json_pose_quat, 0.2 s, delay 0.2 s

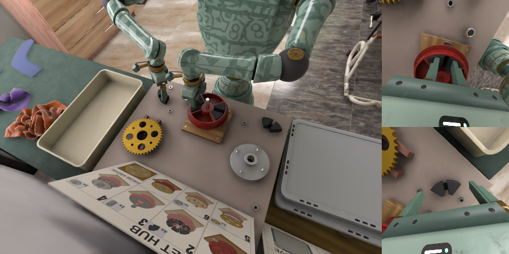R 396 -255 72, 14 -10 -99, -62 -79 0, 110. L 431 -46 124, 0 0 -100, -100 -3 0, 30. Base. Camera 842 193 755, -41 -28 -87, -43 90 -9
{"right": {"position": [0.396, -0.255, 0.072], "rotation": [0.027, 0.942, -0.325, 0.082], "gripper": 0.110}, "left": {"position": [0.431, -0.046, 0.124], "rotation": [0.000, 0.718, -0.696, 0.001], "gripper": 0.030}, "base": [0.000, 0.000, 0.000]}

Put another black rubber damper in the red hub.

{"right": {"position": [0.397, -0.252, 0.037], "rotation": [0.026, 0.939, -0.333, 0.084]}, "left": {"position": [0.429, -0.037, 0.155], "rotation": [0.001, 0.738, -0.674, 0.004], "gripper": 0.070}}
